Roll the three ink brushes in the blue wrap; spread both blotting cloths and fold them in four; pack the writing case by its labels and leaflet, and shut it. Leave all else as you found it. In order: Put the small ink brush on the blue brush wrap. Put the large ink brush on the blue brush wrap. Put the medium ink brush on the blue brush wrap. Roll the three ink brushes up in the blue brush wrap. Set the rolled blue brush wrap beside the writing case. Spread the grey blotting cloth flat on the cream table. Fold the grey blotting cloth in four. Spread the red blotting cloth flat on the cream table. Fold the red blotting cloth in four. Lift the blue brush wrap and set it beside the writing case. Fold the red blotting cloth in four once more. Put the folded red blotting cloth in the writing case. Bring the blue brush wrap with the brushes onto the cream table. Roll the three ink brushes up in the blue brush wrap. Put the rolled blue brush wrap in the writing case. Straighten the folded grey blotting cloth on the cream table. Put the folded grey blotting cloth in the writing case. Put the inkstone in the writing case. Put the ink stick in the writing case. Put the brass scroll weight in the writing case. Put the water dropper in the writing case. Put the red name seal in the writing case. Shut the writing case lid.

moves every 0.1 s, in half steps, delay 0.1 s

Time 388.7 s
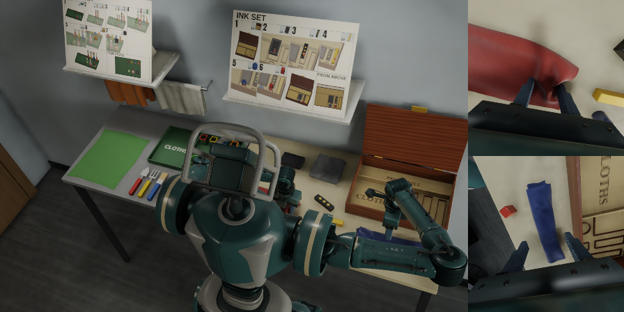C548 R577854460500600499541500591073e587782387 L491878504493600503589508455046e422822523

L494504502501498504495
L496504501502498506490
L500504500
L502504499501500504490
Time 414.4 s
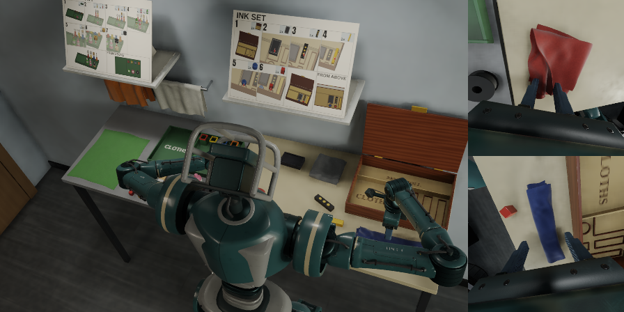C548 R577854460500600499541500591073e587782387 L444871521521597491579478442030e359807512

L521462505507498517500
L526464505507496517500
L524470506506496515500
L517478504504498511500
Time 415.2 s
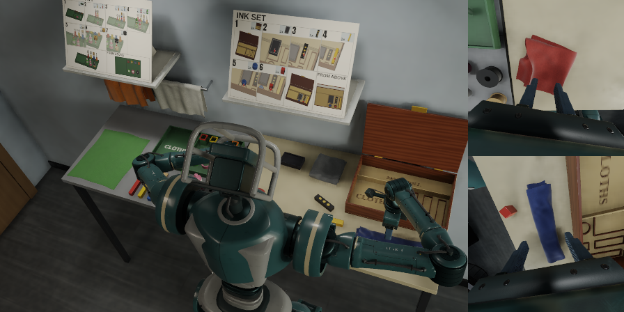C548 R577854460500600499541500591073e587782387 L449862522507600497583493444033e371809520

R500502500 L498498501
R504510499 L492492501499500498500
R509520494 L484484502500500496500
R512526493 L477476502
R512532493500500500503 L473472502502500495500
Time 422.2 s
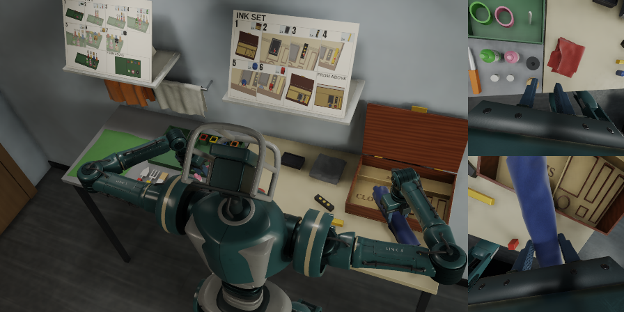C548 R583845465501600502599499515047e588782390 L419837527525597504581481444033e338780490

R500494517503540501500e503492514
R502494516503538501500e501490514
R502494516502538499500
R500496517503538501500
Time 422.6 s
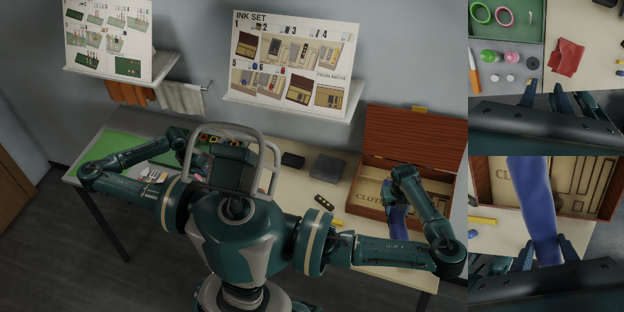C548 R583844469501600503599499487047e588780393 L419836527525597504581481444033e338779490

R500496517503538501500
R502498516503536501500
R502498516503534501500
R502498516503534501500
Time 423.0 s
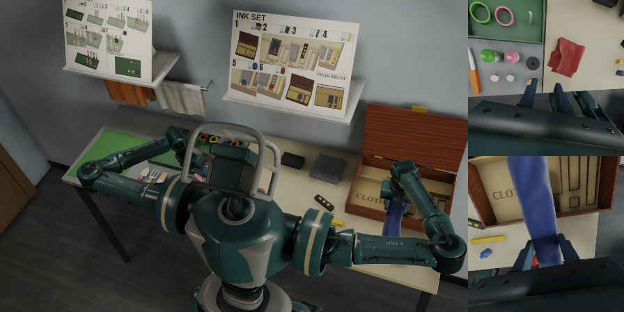C548 R583844472502600504592500461047e589780395 L419837526525597504581481444033e338779490

R502500516503534501500
R504500516503534501500
R504500516503534501500
R503502518503536501500
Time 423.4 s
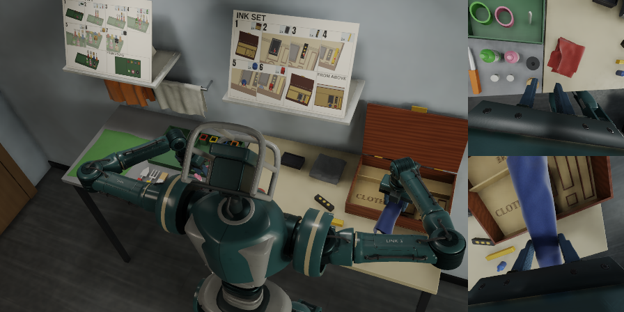C548 R584844476502600506579502439047e589779398 L419837527525597504581481444033e338779490

R504504520503538501500
R504504520503538501500
R504504520504538500497e501494514
R504504522505538502500e501494514
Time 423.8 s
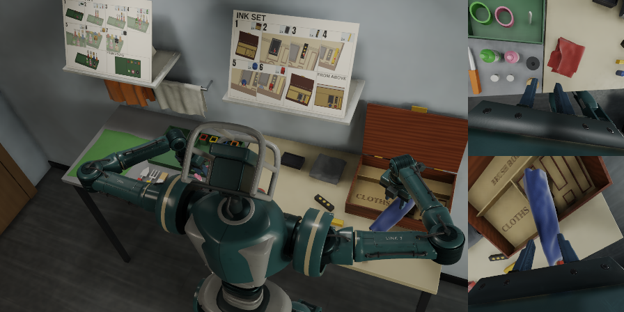C548 R585845480503600507560504420045e590779402 L419837527525597504581481444033e338779490

R506504521505538502500e501496519
R506506521503538503500e501496519
R504506522505538502500
R504506522505538502500
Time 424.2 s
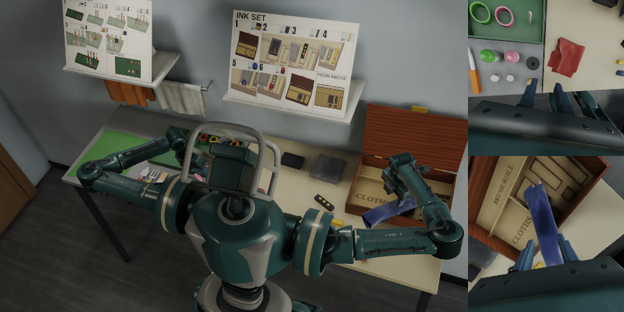C548 R586846484504600509536507407044e590778405 L419837526525597504581481444033e338779490

R504506522505538502497
R505504517503530501500
R503504507503514501497
hold
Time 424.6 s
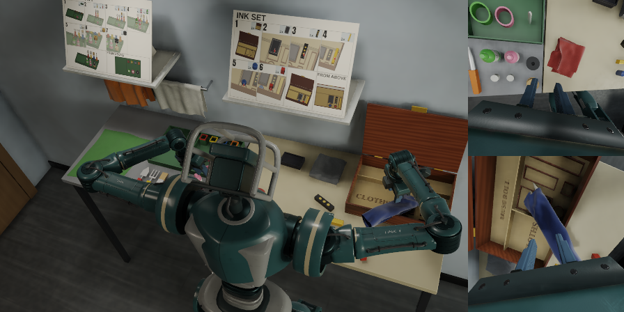C548 R587847488505599511512510401036e590778408 L419837527525597504581481444033e338779490

R500500500500500500497
hold
R500500500500500500497
hold
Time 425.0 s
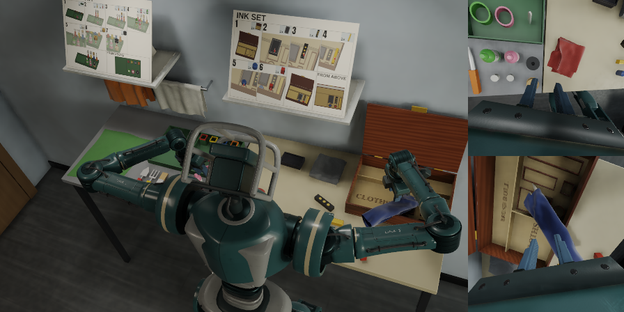C548 R587847488505599511512511401030e590778408 L419837527525597504581481444033e338779490

R500500500500498500497
hold
R500500500500500500497
hold
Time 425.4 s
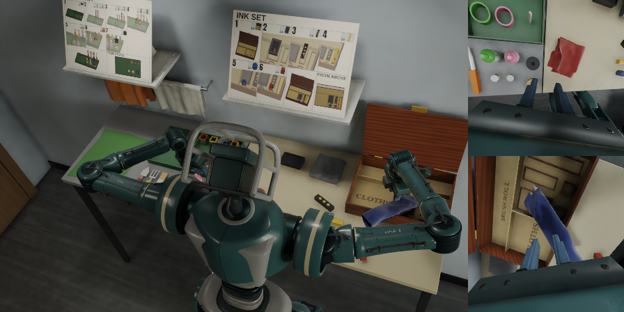C548 R587847488505599511513511401024e590778408 L419837527525597504581481444033e338779490

R500500500500500500497
hold
R500500500500500500497
hold
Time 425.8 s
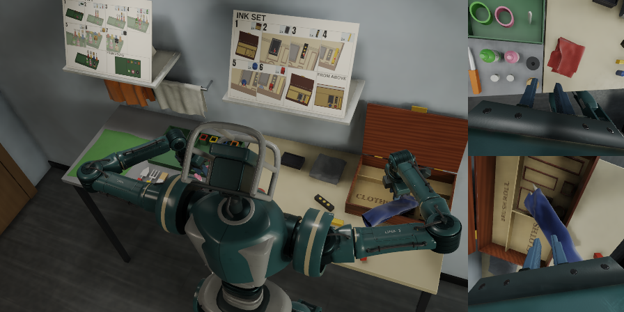C548 R587847488505599511513511401018e590778408 L419837527525597504581481444033e338779490

R500500500500500500497
R500500500
R500500500500500500497
hold
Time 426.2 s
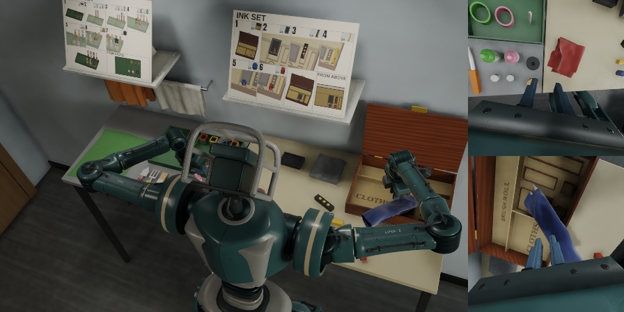C548 R587847488505599511513511401012e590778408 L419837527525597504581481444033e338779490

R500500500500500500497
hold
R500500500500500500497
hold
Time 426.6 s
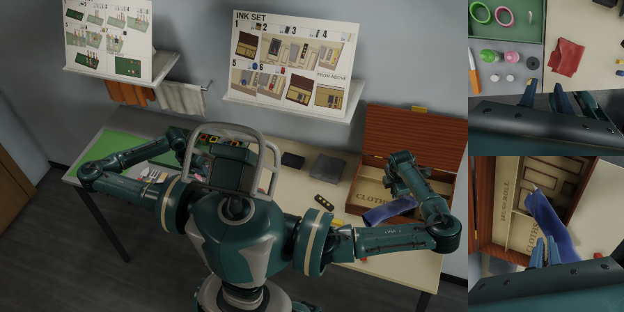C548 R587847488505599511513511401004e590778408 L419837527525597504581481444033e338779490

R500500500500500500511
R503504501497496503500
R505508502494490507524
R506512504489482511500
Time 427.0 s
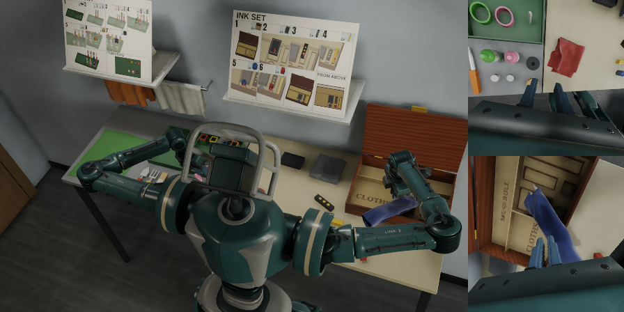C548 R587847488503599510514510402015e590778409 L419836526525597504581481444033e338779490

R507516506486478514527
R509518507485474517500
R511520506486472518528
R511520506486470518500
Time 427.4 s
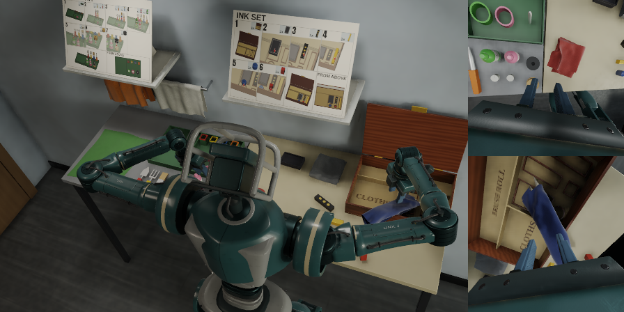C548 R589851489492600500530503405050e590779417 L419837527525597504581481444033e338779490

R511522506486470520524
R510520505488472520500
R510518505490474519514
R508514503492480514500
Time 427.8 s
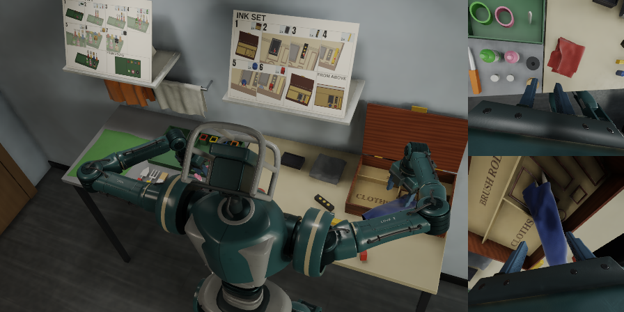C548 R591855490479597488549500413083e588782427 L419837527525597504581481444033e338779490

R506510504495484510500
R503506503497490508500
hold
hold
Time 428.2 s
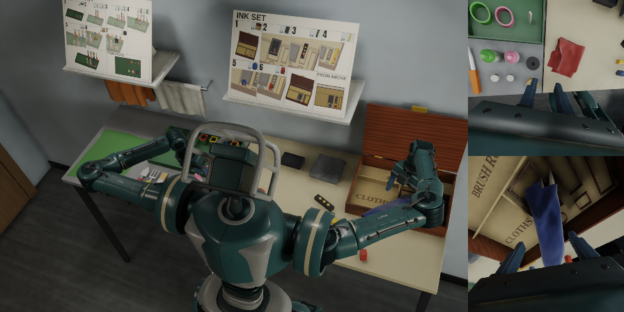C548 R592857491473594482557501418087e587784431 L419837527525597504581481444033e338779490

hold
R504508494501500497497
R506516489
R505522485500500500500
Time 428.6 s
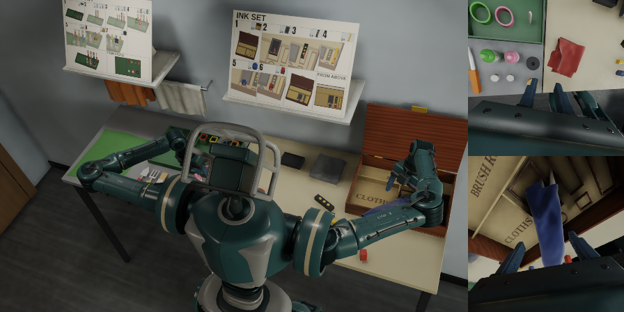C548 R592858490474595482558500418084e588785430 L419837527525597504581481444033e338779490

R504524488500500500497
R500524489
R497524493
R495524493e500502500
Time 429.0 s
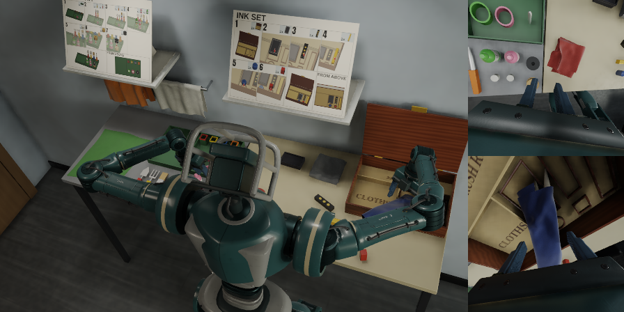C548 R593863488474595482558500418081e588787429 L419837527525597504581481444033e338779490

R494524496
R492522497
R492520497
R495516498
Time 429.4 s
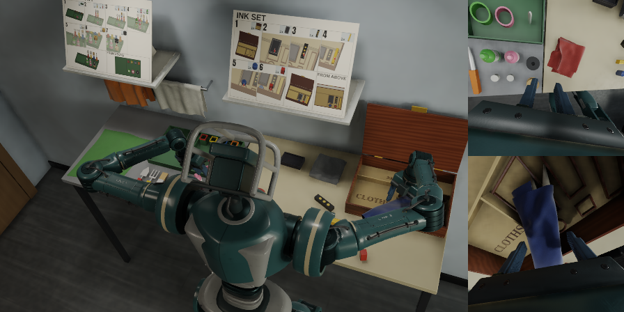C548 R591868487474595482558500418081e588788429 L419837527525597504581481444033e338779490

R496512500
hold
hold
hold
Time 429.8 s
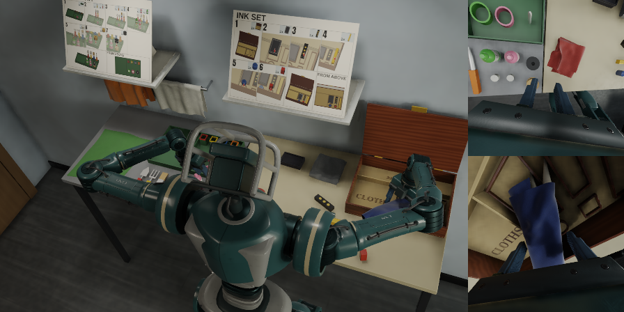C548 R591870487474595482558500418081e588788429 L419837527525597504581481444033e338779490

R500500500500500500497
hold
hold
R500500500500500500497
hold
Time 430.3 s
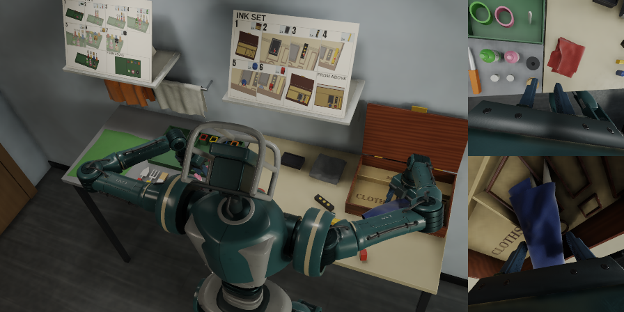C548 R591870487474595482558500418075e588788429 L419837527525597504581481444033e338779490

R500500500500500500497
hold
R500500500500500500497
hold
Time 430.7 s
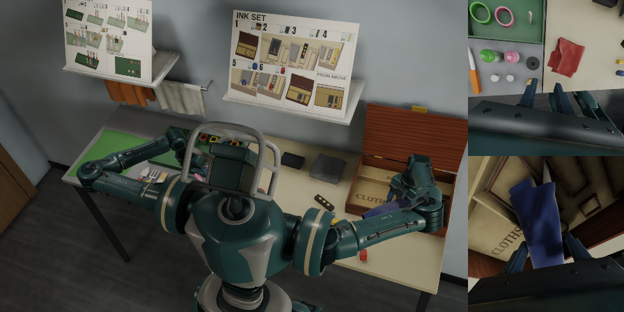C548 R591870487474595482558500418069e588788429 L419837527525597504581481444033e338779490

R500500500500500500497
hold
R500500500500500500497
hold
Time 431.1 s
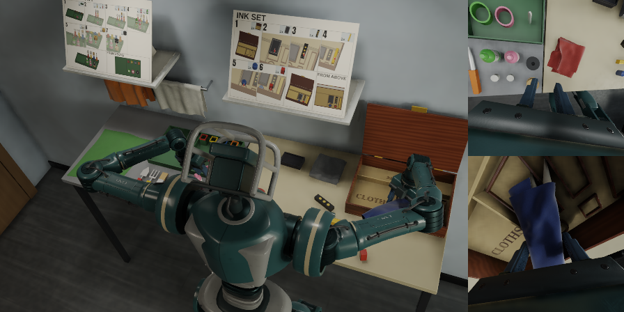C548 R591870487474595482558500418063e588788429 L419837527525597504581481444033e338779490

R502500499500500500497
hold
R500500500498500501497
hold
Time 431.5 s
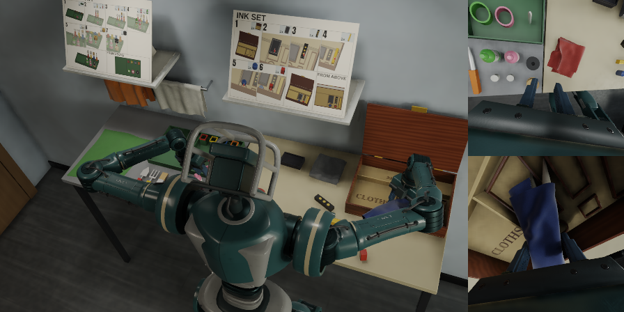C548 R591870487474595482558500418057e588788430 L419837527525597504581481444033e338779490

R500500500500500500497
R500500500
R500500500500500500497
hold
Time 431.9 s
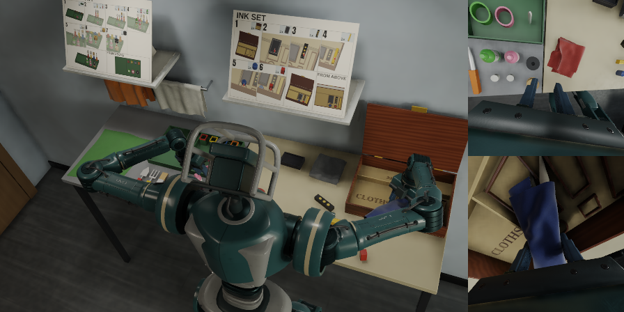C548 R591870487474595482558500418051e588788430 L419837526525597504581481444033e338779490

R500500500500500500497
hold
R500500500500500500497
hold
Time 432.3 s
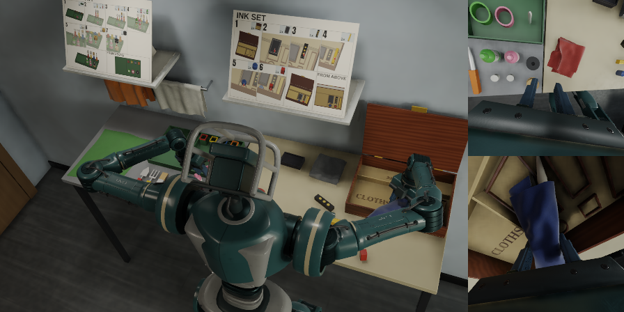C548 R591870487474595482558500418046e588788430 L419837527525597504581481444033e338779490

R500502500500500500497
hold
R499500498500500500497
hold
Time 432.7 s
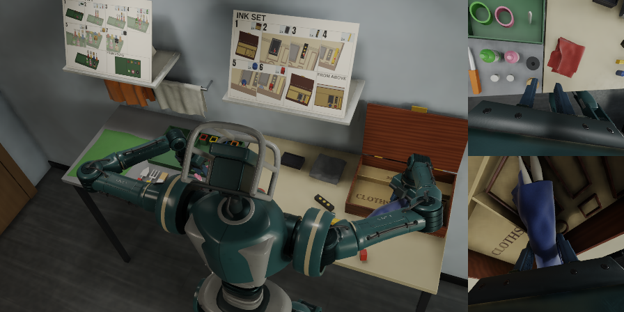C548 R591870487474595482557500418041e588788430 L419837527525597504581481444033e338779490

R500500500500500500497
hold
R502500499500500500497
hold
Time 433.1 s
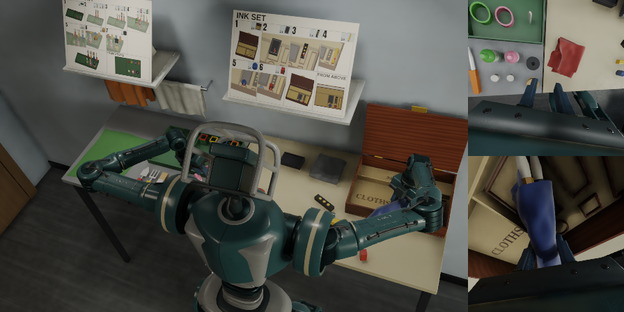C548 R591870487473595482558500418036e588788430 L419837527525597504581481444033e338779490

R502500499500500500497
hold
R504502499500500500497
hold
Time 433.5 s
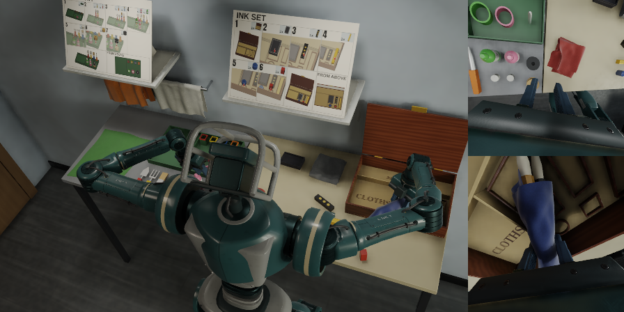C548 R590870487473595482558501418032e587788430 L419837527525597504581481444033e338779490

R505502496499502498497
hold
R505502496499500498497
hold
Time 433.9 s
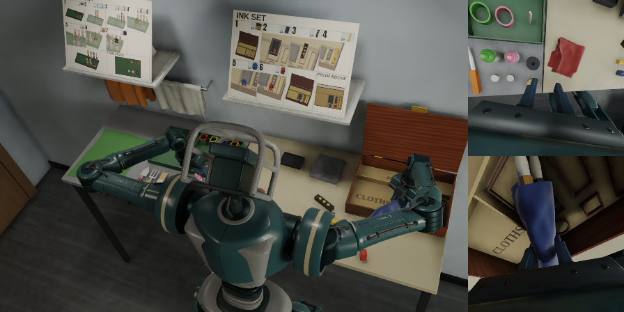C548 R590870487473595482557501418031e588788429 L419837527525597504581481444033e338779490

hold
R506492498500502496500
R506482500503502492500
R504472500507502491497
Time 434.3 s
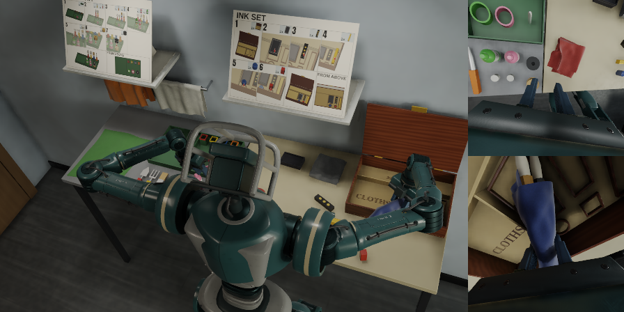C548 R591869487474595483557501418030e588787428 L419837527525597504581481444033e338779490

R501468504506500489500
R501464504508502488497
R500464506508502488500
R501464504508506486497
